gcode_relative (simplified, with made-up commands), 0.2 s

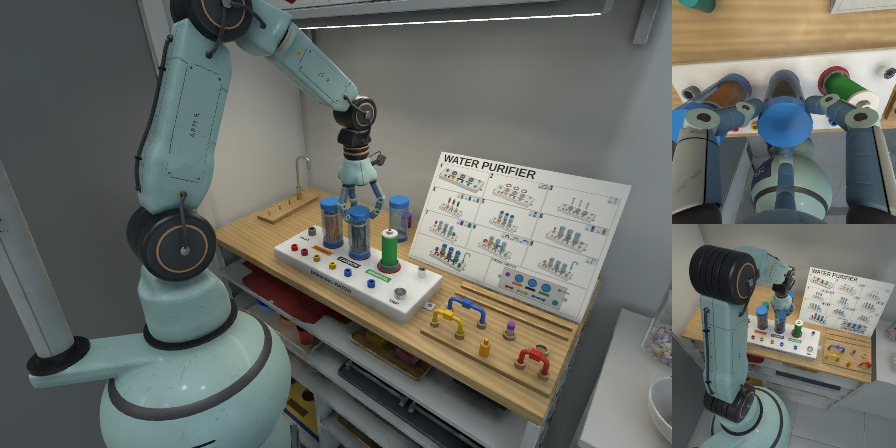R 231 -367 160, 0 -1 -100, -99 -13 0, 51, tips 0 -33 146, 31 15 146, -28 20 146. Base. Camera -599 -226 591, 87 -9 -48, -13 -99 -5

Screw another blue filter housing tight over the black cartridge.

G91 G1 X0.0 Y0.1 Z0.5 A0.0 B0.0 C0.0 S36.8
M100 (thumb) 0.0 -12.9 5.4
M100 (index) 21.3 4.9 10.1
M100 (middle) -14.9 14.3 8.8
